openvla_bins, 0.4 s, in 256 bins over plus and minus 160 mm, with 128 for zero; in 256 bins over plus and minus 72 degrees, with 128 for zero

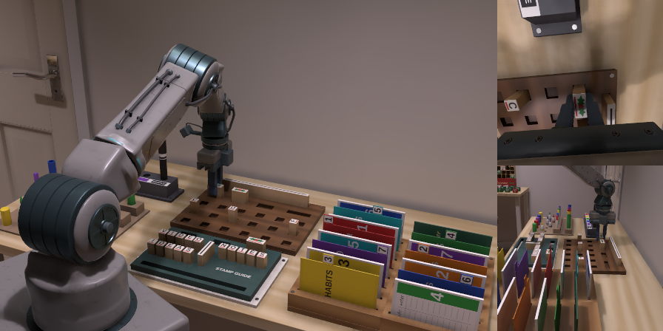R -86 60 1556, -1 91 41, 40 -37 84, 17. Base. Camera 1532, 1 -91 -41

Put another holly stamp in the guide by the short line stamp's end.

128 125 127 128 128 128 23 128 128 128
